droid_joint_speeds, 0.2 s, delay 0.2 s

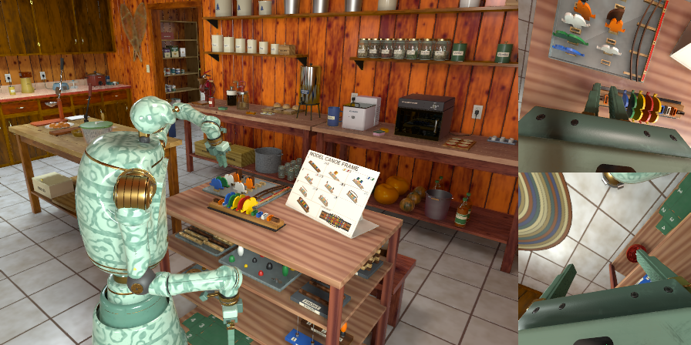R joints 6 -2 11 106 137 124 125, 372 -295 617, 0 0 -100, 0 100 0, 110. L joints -8 113 31 137 -119 101 72, 401 350 1004, 25 23 -94, 70 -71 1, 16. Torso joints 241. Base. Camera 307 -1350 1569, 15 93 -34, 99 -15 0

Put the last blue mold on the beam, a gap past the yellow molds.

[-0.01, 0.00, 0.00, 0.01, 0.00, 0.00, 0.00, 0.00, 0.19, -0.12, -0.14, 0.00, -0.09, 0.13, -0.16, 0.85, 0.000, 0.000, 0.000, 0.00]
